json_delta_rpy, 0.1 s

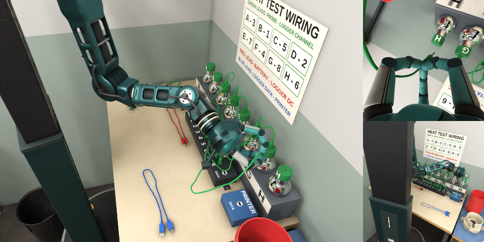R 369 -453 271, 66 -59 -46, 66 75 -2, 0, tips 0 -10 138, 4 3 134, -9 5 138. Base. Camera -55 -745 797, 39 65 -65, 86 -51 1

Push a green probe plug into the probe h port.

{"arm": {"position": {"x": 13.5, "y": -6.0, "z": 1.3}, "rotation": {"roll": -2.5, "pitch": 5.5, "yaw": 2.6}, "grip": 0.07}}
